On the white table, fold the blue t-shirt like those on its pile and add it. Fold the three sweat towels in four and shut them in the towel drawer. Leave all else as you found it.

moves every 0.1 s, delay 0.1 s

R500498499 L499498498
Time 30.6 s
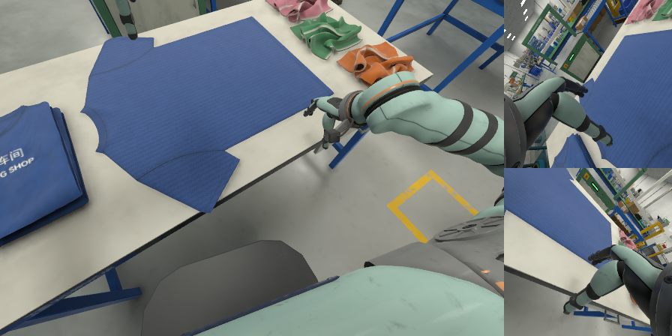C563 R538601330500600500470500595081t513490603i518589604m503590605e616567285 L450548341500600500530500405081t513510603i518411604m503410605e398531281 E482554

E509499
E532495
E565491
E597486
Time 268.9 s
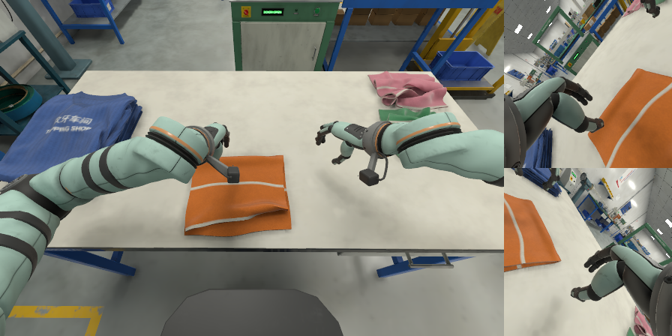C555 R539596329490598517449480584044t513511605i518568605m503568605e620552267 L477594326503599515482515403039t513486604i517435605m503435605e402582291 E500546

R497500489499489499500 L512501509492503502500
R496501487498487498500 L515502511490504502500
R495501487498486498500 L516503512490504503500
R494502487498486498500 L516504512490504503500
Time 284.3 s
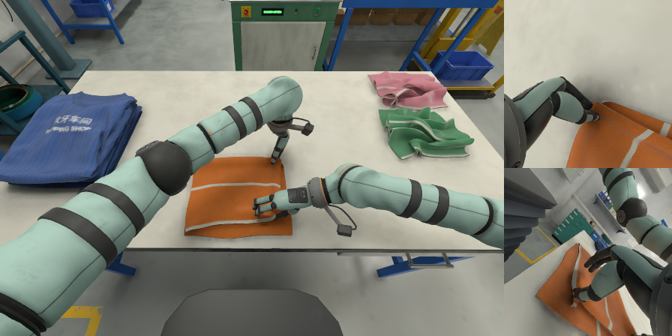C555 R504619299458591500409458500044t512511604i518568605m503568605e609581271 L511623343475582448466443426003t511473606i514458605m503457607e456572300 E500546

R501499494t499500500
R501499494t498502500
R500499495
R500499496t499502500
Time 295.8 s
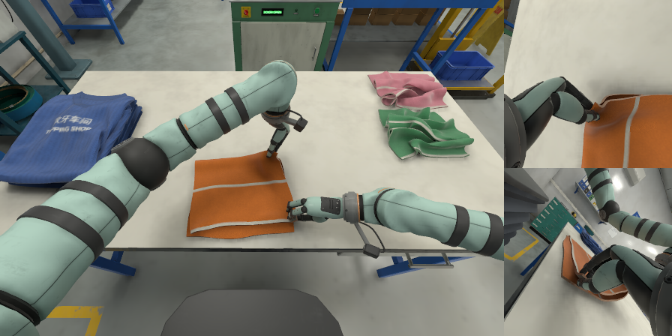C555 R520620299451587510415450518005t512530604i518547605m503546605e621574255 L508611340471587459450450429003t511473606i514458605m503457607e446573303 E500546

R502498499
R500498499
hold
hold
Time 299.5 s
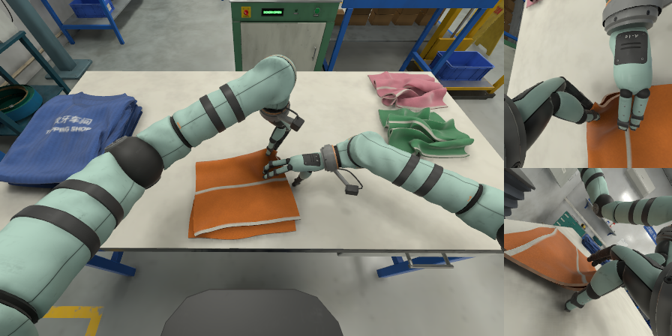C555 R513618323450587500413450500081t512493604i518586605m503586605e606582275 L507607338470588464443453432003t512473606i514458605m503457607e444572303 E500546

hold
R497499500t500506500i500493500m500494500
R495500500t500512500i500488500m500488500
R494500500t500512500i500488500m500487500
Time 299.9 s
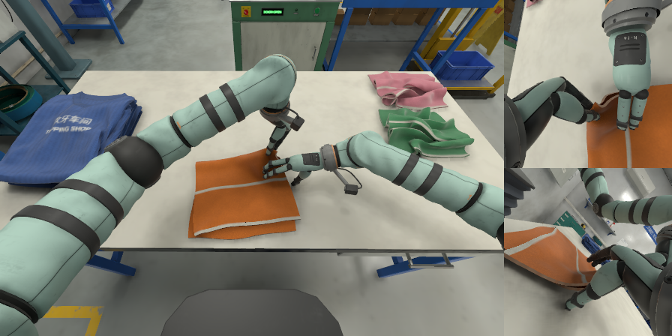C555 R513618323450587500413450500074t512496605i518582605m503583605e606581275 L507607338470588464443453432003t512473606i514458605m503457607e444572303 E500546

R494500500t500501500i499500500m500499500
R494500499t500507500i499495500m500497500
R494500499t500501500i500499500m501500500
R494500499t500509500i500494500m500496500
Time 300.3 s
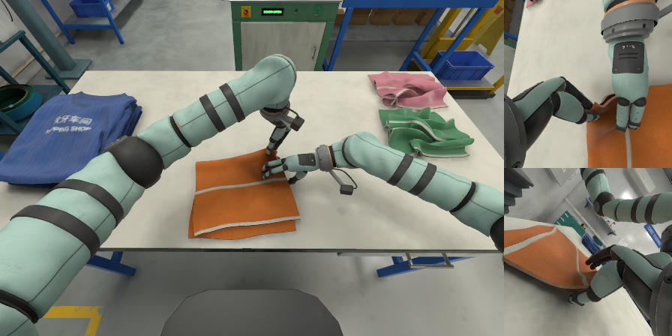C555 R510619324450587500413450500058t512504605i517574605m503576605e604582276 L507607338470588464443453432003t512473606i514458605m503457607e444572303 E500546

R494500498t501512499i500493500m500495500
R494500497t501500500i500499500m500499500
R493500497t500497500m500499500
R493499497
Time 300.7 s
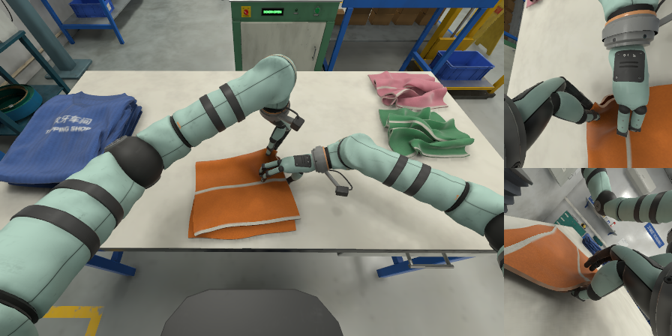C555 R508620323450587500413450500047t513511605i517569605m503572605e603583277 L507607338470588464443453432003t512473606i514458605m503457607e444572303 E500546

R493498497
R495499497
hold
R499499499
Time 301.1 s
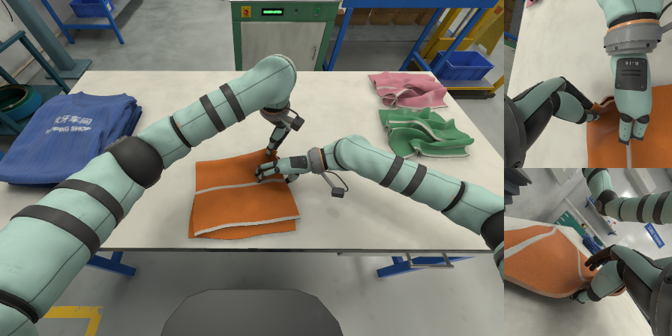C555 R506620322450587500413450500052t513508605i518572605m503572605e602584278 L507607338470588464443453432003t512473606i514458605m503457607e444572303 E500546

L499498499
Rt500502500i500497500m500497500
R500499496t500508500i500492500m500492500
R501500492t500511500i500488500m500488500
R501500491t500511500i500489500m500488500
R501499492t500502500i500498500m500499500
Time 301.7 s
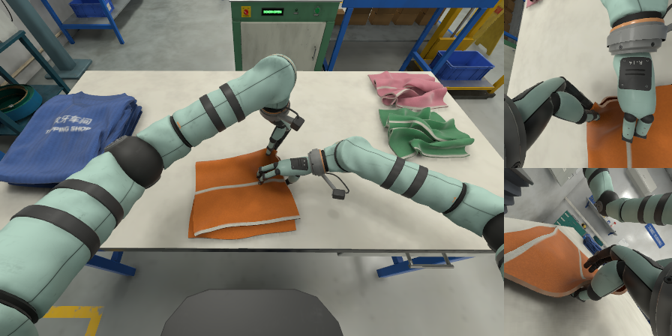C555 R506620321450587500413450500039t512513605i518565605m503565605e603584276 L507607338470588464443453432003t512473606i514458605m503457607e444572303 E500546

R502499492t501508498i500495499m500498499
R502500491t500503500i500498500m500498500
R501500491t500505499i500495499
R501499491t500499500i500499500m500499500
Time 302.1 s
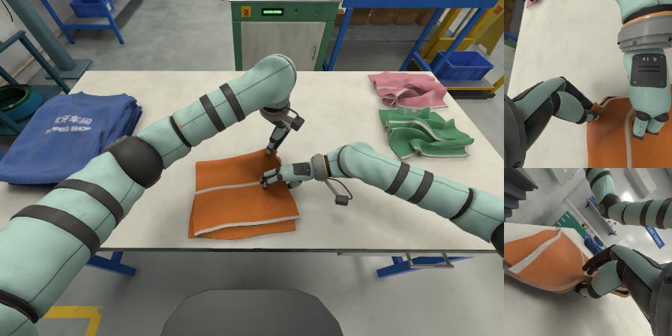C555 R507621318450587500413450500026t513521604i518558605m503560605e605584274 L507607338470588464443453432003t512473606i514458605m503457607e444572303 E500546

R502500491t500502500i500498500m500499500
R502500492t501507499i500496499m500498499
R501499492t501500500i501500500m500499500
R501499491t500498500i500502500
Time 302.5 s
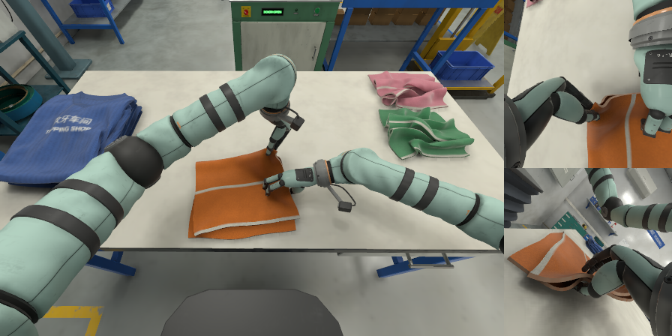C555 R508621314450587500413450500021t513523604i518555605m504558605e607584272 L507607338470588464443453432003t512473606i514458605m503457607e444572303 E500546

R502500491
R502500492e504497498
R501499492
R500498492
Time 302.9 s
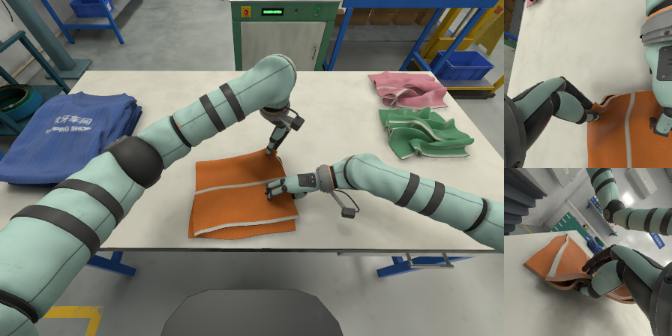C555 R510622311450587500413450500023t513522604i518557605m504558605e609583270 L507607338470588464443453432003t512473606i514458605m503457607e444572303 E500546

R500498492
R500499491
R500499491
R500499492
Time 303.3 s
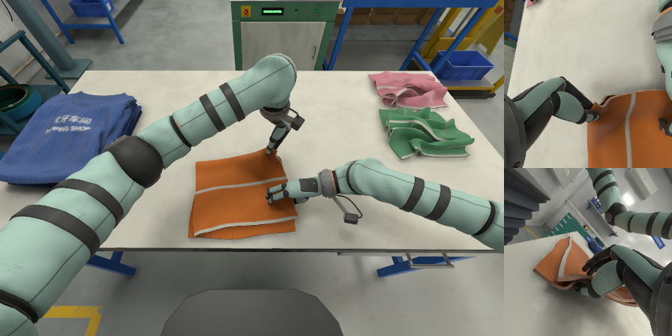C556 R510621307450587500413450500024t513521604i518557605m504558605e611582268 L507607338470588464443453432003t512473606i514458605m503457607e444572303 E500546

R500498492
R500498492
R500499491
R500499491
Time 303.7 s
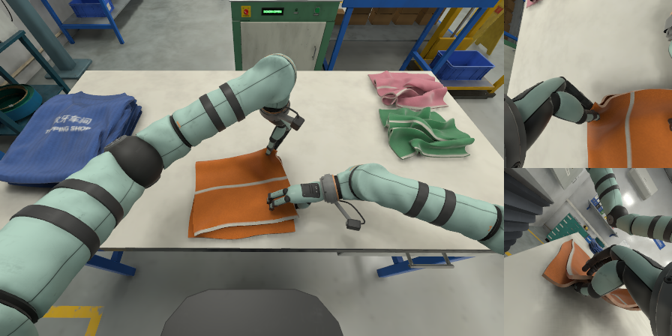C556 R511621304450587500413450500024t513521604i518557605m504558605e612581267 L507607338470588464443453432003t512473606i514458605m503457607e444572303 E500546

hold
hold
hold
R500499499t500502500i500498500m500497500
R501499499t500504500i500497500m500496500
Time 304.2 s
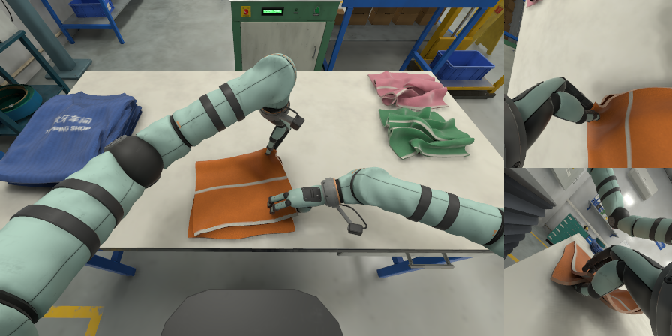C555 R511622302450587500413450500024t513521604i518557605m504558605e612581266 L507607338470588464443453432003t512473606i514458605m503457607e444572303 E500546

R501499499m500496500
R501500499i500497500m500495500
R501500500t500503500i500497500m500496500
R501499500i500497500m500495500
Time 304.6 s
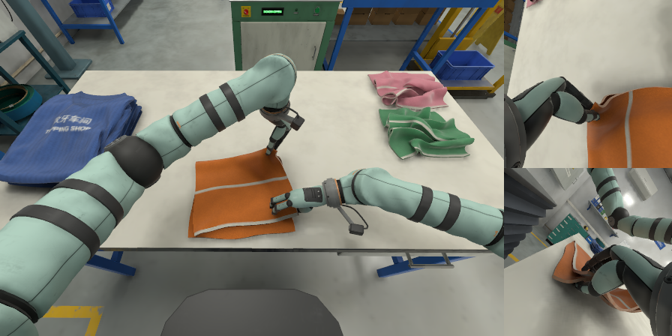C555 R512622302450587500413450500015t513525604i518554605m504552605e613582265 L507607338470588464443453432003t512473606i514458605m503457607e444572303 E500546

R501499499i500497500m500495500
R501500499t500503500i500496500m500495500
Rm500495500
R499498499t500503501i500496501m500495500
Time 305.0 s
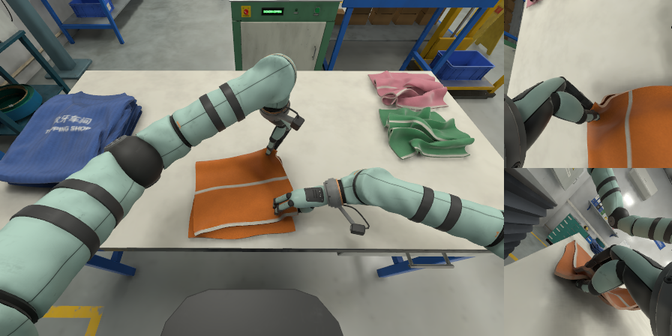C556 R512622302450587500413450500009t513527604i517551605m504548605e613582264 L507607338470588464443453432003t512473606i514458605m503457607e444572303 E500546

Rt500503501i500496501m500495500
Rt500504500i500495500m500494499
R499499499t500507500i500492499m500493499
Rt500505499i500492498
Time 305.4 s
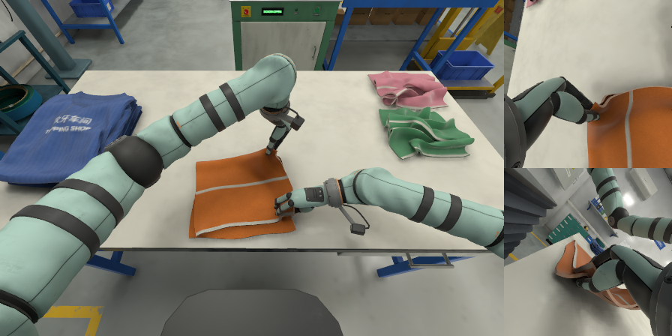C555 R512622302450587500413450500005t513528605i518548606m503544606e613582264 L507607338470588464443453432003t512473606i514458605m503457607e444572303 E500546

Rt500503499i500492498m500497499
Rt500509497m501495497
Rt501516495i499490496m501493496
Rt502522493i498487495m501491496
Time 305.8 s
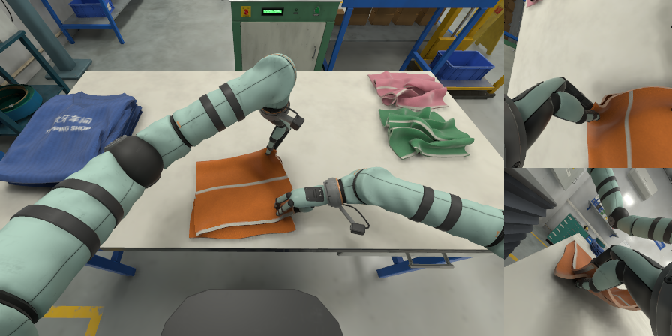C555 R512622302450587500413450500004t513528606i518544606m503543607e613582265 L507607339470588464443453432003t512473606i514458605m503457607e444572303 E500546

Rt502524492i498487494m501490495
hold
Rm500490495
hold
R498497499500500499500 L498498499500502499500
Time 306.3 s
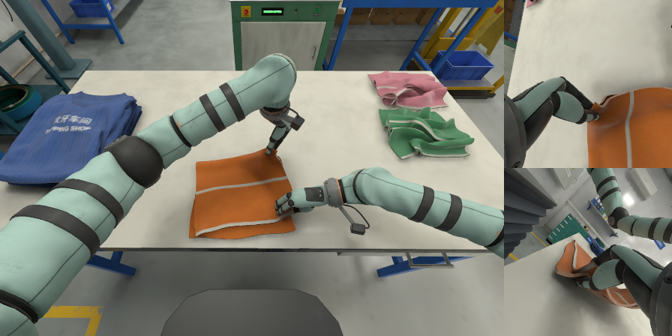C555 R512622302450587500413450500002t513529606i518545606m506544607e613581264 L507607338470588464443453432003t512473606i514458605m503457607e444572303 E500546

R498494499500500497500 L498497499501503499500
R496489498500500495500 L498497499502505499500
R494484498500500493500 L497496499502507498500
R493481498500500491500 L495495499502509497500
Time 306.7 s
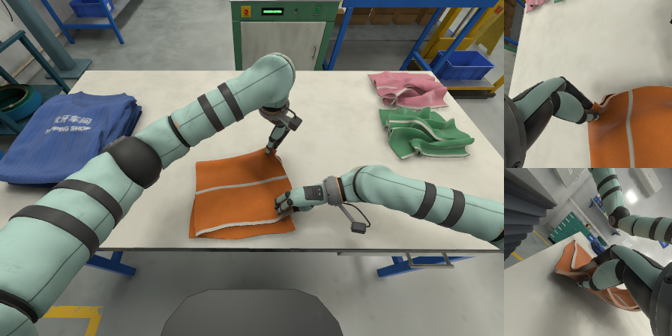C556 R512620302454589500411454500002t513529606i518545606m505544607e613578267 L507606339469589467440454435003t512473606i514458605m503457607e443573303 E500546

R492480498500500489500 L494495499503510497500
R491481498500500489500 L494495499503511496500e494508497
R490483498500500489500 L493495499503511496500e493509496
R489485498500500490500 L492495498503512495500
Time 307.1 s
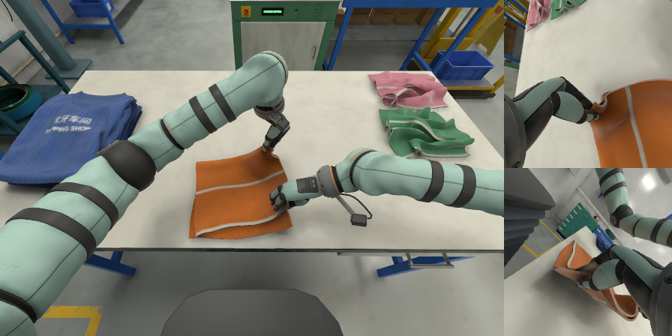C555 R509613302468595500405468500002t513529606i518544606m505543607e612566277 L505605339469592475428460443003t512473606i514458605m503457606e440575302 E500546

R488486498500500490500 L491494498503513493500
R487486498500500491500 L489494498503513492500
R486486498500500491500 L487493498503513492500
R485488497500500491500 L486493498503513493500
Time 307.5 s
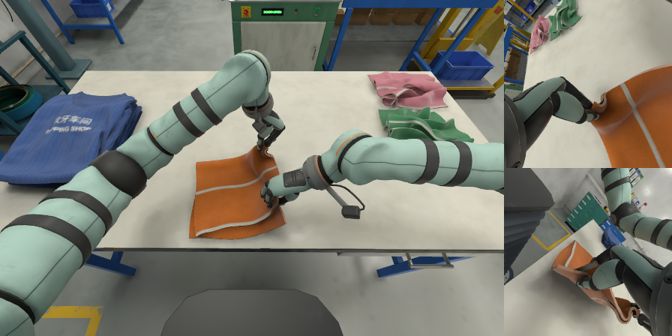C555 R505607302482598500402482500002t513529606i518544606m505543607e605559286 L501603339475596485415471457002t513472606i514457605m503457606e434579301 E500546

R484489497500500491500 L486493498502513492500
R484490498500500491500 L485494498502513492500
R484490498500500491500 L484495498503513492500
R483493498500500491500i499487495 L484495499503513492500
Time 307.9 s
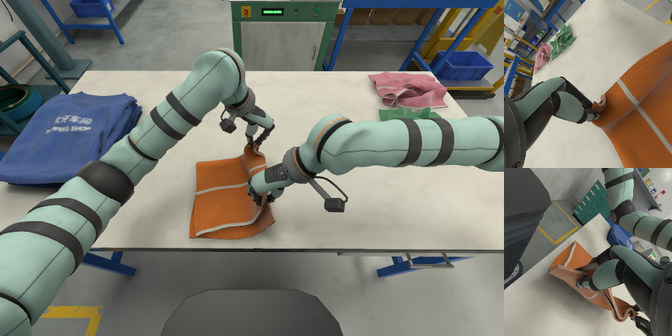C555 R499603301497600500400497501002t513529606i518544606m505543607e596553295 L496601339484599494405483474002t513472606i514457605m503457606e426583298 E500546

R483495498500499491500 L484496498502513492500
R483497498500500491500 L483498498501512491500
R481499498500500490500 L482500499500511490500e492512490
R480500497500500490500t501525491i496487494m500490495 L482501499499510489500
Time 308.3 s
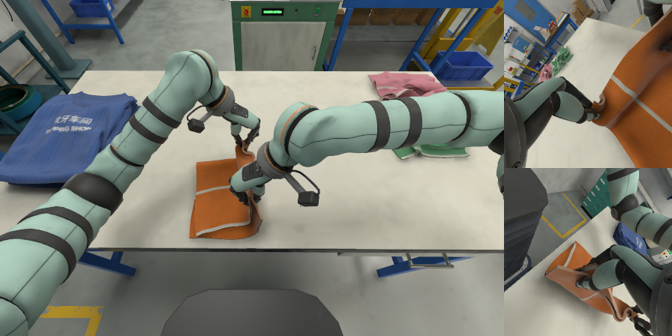C555 R492601301511599500401511500002t513528606i520543606m505543607e583547302 L489600339497600499400497493002t514472606i514457605m503458606e420587295 E500546

R480501497500500490500 L481502498499510489500
R479502497500500490500 L480503498499511490500
R479503497501500490500i493490496 L480504499499511489500
R480504498501500489500 L480505499499510489500
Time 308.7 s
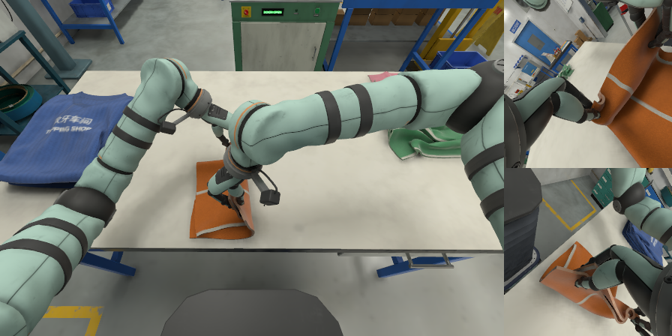C555 R484602300527596499404527500002t514527606i523541605m507542607e566542308 L481602338514599497401514510002t514471606i514457605m503458606e416592290 E500546

R481504498500500490500i495488495 L481506499499510489500
R482505497500500491500 L483506499499509491500
R484506497500500493500 L485506498498508493500
R485507498500500494500i499488495 L486507498498507494500
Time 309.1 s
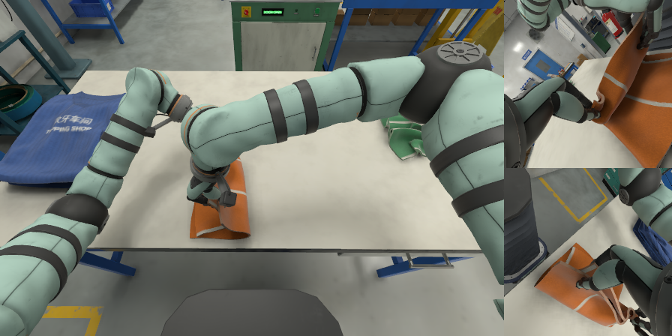C555 R475605300542591500409542500002t512527606i517542605m507541606e549539308 L473604338529595493408530524001t515471606i514456606m503458606e413594287 E500546

R486509498501500495500 L486509499498506495500
R487511498501500495500 L486511499498505496500
R487512498500500495500 L487512499498505496500
R488513498500499495500 L488513499498505495500
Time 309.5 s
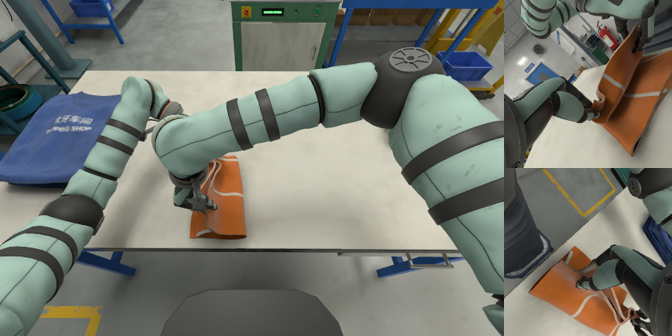C555 R469609299550586500414550500001t512527606i518542605m507541606e537540307 L466609338537592486413539531001t515471606i514456606m503458606e411594286 E500546

R489513498501500496500 L490512499499505496500
R492510498501500497500 L492510499499504497500
R495507498500500498500 L494507498499503498500
R497504498500500499500 L497504498500502499500
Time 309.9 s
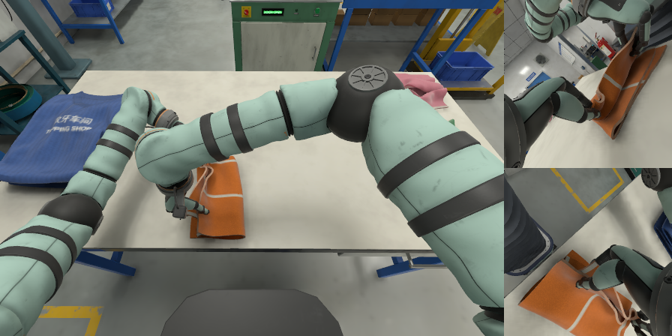C555 R464615299556583500417556500001t512527606i518541605m507541606e528544305 L462615338542589481419546536001t515471606i514456606m503458606e411594287 E500546

R499501498
R501499499 L501499499
hold
hold
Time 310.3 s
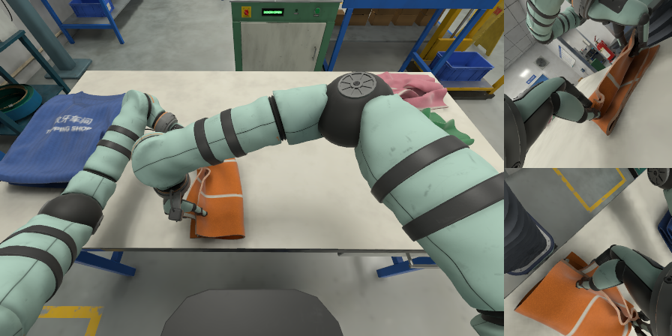C555 R463617299557582500418557500001t512527606i518542605m507541606e527545304 L461616338543588480420547538001t515471606i514456606m503458606e411593287 E500546

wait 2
R503499499 L502499499
L503499499
hold
R501498499 L501498499
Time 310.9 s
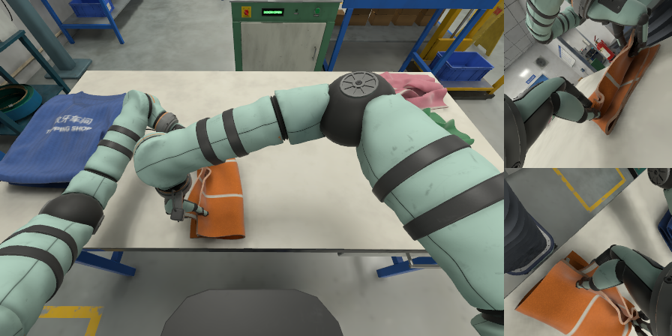C555 R464617299557582500418557500001t512527606i518541605m507541606e527545304 L461617338542588480420547538001t515471606i514456606m503458606e411593287 E500546

hold
hold
R501500499 L501500499
R500503499 L501502499
R500504499 L501503499
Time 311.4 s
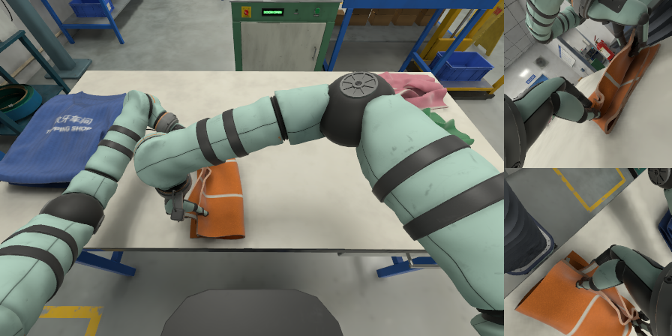C555 R464617299557582500418557500001t512527606i518541605m507541606e527545304 L461617338542588480420547538001t515471606i514456606m503458606e411593287 E500546

R500503499 L501503499
R500503499 L501503499
R501503499 L501502499
R501501499 L501501499
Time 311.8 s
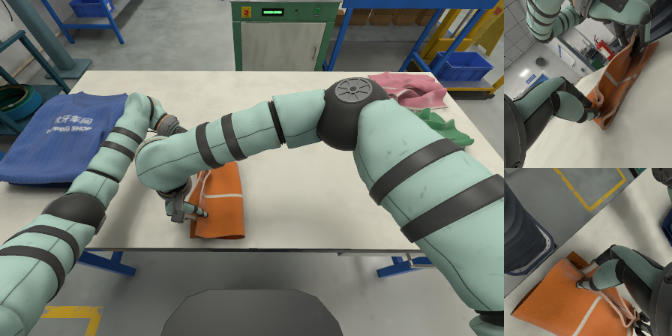C555 R463620299557582500418557500001t512527606i518542605m507541606e526546304 L461619338543588480420547538001t515471606i514456606m503458606e412594287 E500546

hold
R501499499
hold
Rm497492496 Lt499478492
R499498499t502518494i500496499m497497498 L500500500t499485495i503508497m501501498
R497498499t501504497i500507500m498507499 L498500501t498498498i503498500m501491500
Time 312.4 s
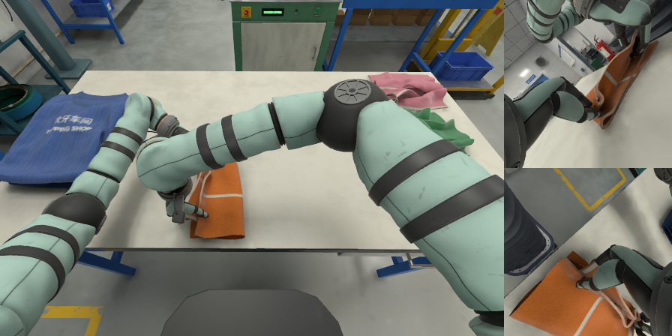C555 R463620299557582500418557500002t512527606i518542605m505541606e526547304 L461619338543588480420547538001t515471606i514456606m503458606e412594287 E500546

R497498499t501495498i500514500m500514499 L498499500t497507499i502488501m501488500
R497498499t501493498i500515499m500513499 L498499499t496510499i502490499m500488499
R497498499t501492499i500514499m500514499 L498498499t497510499i502487498m500490499
R497498499t501495500i500506500m500506500 L498498500t499505500i501494499m500495500
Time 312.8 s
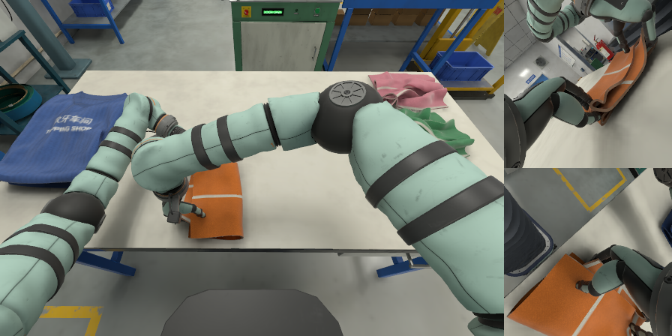C555 R461620299557582500418557500018t512523604i518555605m504554605e525547303 L460619338542588480420547538018t513477605i517446606m504446605e412593287 E500546

R497498499t500499500i500501500 L498498500t500501500i500497500
R497499499 L498499500
R496501499 L497500500i500501500
R495502499 L496501501
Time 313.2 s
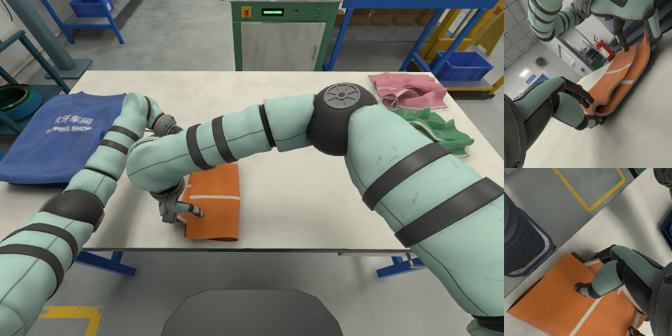C555 R459620299557582500418557500024t513521604i518558605m504558605e523547303 L458620339543588480420547538025t513479605i518442605m504442605e411593288 E500546

R495501499 L496501501
R495501499 L496500501
R495501499i500501501m499502501 L496499501
R495500499i500502501 L496499501
